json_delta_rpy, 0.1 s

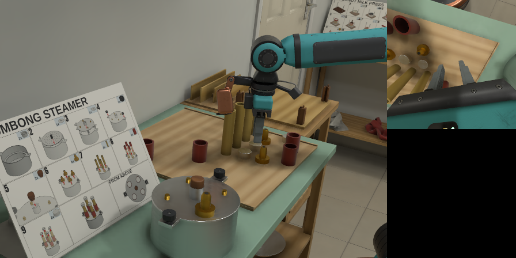R 470 196 951, -1 1 -100, -46 89 1, 35. Camera -23 1442 1514, 45 -81 -39, -86 -51 7

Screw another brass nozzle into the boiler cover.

{"arm": {"position": {"x": 3.3, "y": -21.4, "z": -5.9}, "rotation": {"roll": 0.1, "pitch": -0.2, "yaw": 4.7}}}
